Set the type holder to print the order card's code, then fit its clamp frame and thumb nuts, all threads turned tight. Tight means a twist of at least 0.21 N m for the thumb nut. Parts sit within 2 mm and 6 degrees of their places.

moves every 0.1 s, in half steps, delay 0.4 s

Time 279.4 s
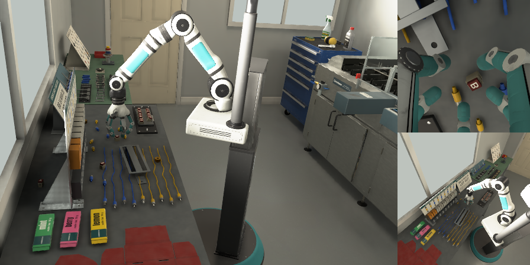C525 R420707673504600495447507584063t500461647i537488646m523532647r477532647l463488646e488571685

hold
hold
R503498504
hold
hold
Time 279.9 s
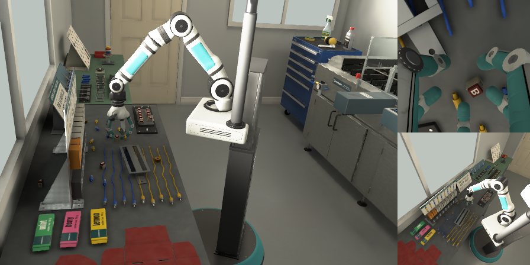C525 R420708672504600494449507586063t500461647i537488646m523532647r477532647l463488646e488572685

hold
R502512502t500504500i498501500m498497500r502497500l503501500
R502526502t500505500i496501500m497496500r503496500l504501500
R502530502t500505500m497496500r503496500l504501500
R502524502t500504500i496501500m497496500r503496500l504501500
R502512502t500503500i496501500r502497500l504501500
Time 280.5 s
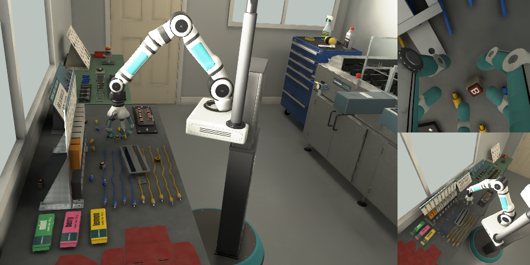C525 R420708672504600494449507585063t500461647i537488646m523532647r477532647l463488646e488572685

Rt500501500i499500500r501499500l501500500
Rt500501500m499499499r501499499l501500500
Rt500501500i500501500m499498499r501499499l501500500
Ri499500500
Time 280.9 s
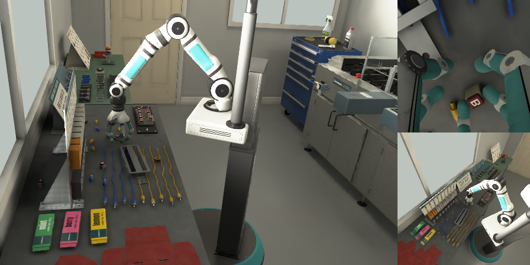C525 R420714672504600494449507585053t500466647i534489646m520528647r480528647l467489646e484574685

Rm499499500r501499500
Ri498500500m499501500l501501500
R502494502r501500501
R502478502
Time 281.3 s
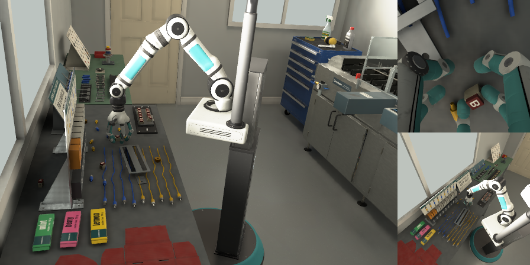C525 R420715672504600494449507585048t500468647i532490646m519525646r481526646l469490646e484575685

R503458508500494500500m499500500
R506436532500474500500r501499500
R507424562500454500500
R508442590500434500500
